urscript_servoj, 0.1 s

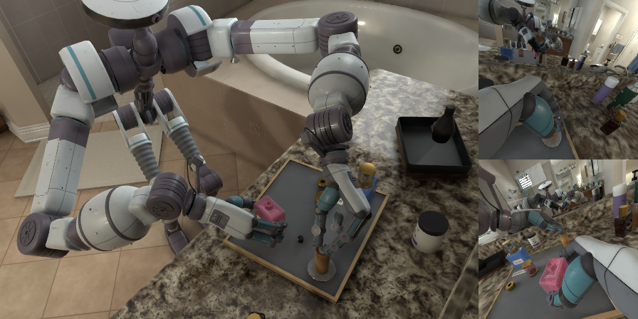R joints 89 38 -45 111 -118 57 -109, 781 25 59, -5 79 -60, 100 7 0, 67, tips 22 15 153, 30 102 154, 6 102 154. L joints 134 42 -95 91 70 -42 95, 946 63 113, 18 -68 -71, -95 -30 5, 0, tips 21 -43 153, 25 -69 155, 9 -54 85. Torso joints 293. Camera 1270 -264 809, -65 31 -69, 52 85 -10
servoj([1.5504, 0.6556, -0.7777, 1.9310, -2.0564, 0.9872, -1.8990]) # right
rq_move(112) # right
set_thumb([0.022, 0.015, 0.153]) # right
set_index([0.030, 0.102, 0.154]) # right
set_middle([0.006, 0.102, 0.154]) # right
servoj([2.3422, 0.7251, -1.6613, 1.5840, 1.2223, -0.7411, 1.6600]) # left
rq_move(255) # left
set_thumb([0.021, -0.043, 0.153]) # left
set_index([0.025, -0.069, 0.155]) # left
set_middle([0.009, -0.054, 0.085]) # left
set_torso([0.293])

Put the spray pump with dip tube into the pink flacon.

servoj([1.5506, 0.6565, -0.7772, 1.9322, -2.0552, 0.9888, -1.8975]) # right
rq_move(144) # right
set_thumb([0.023, 0.033, 0.151]) # right
set_index([0.029, 0.089, 0.153]) # right
set_middle([0.006, 0.095, 0.153]) # right
servoj([2.3526, 0.7241, -1.6515, 1.5810, 1.2380, -0.7555, 1.6486]) # left
set_thumb([0.023, -0.059, 0.148]) # left
set_index([0.027, -0.052, 0.149]) # left
set_middle([0.009, -0.054, 0.082]) # left
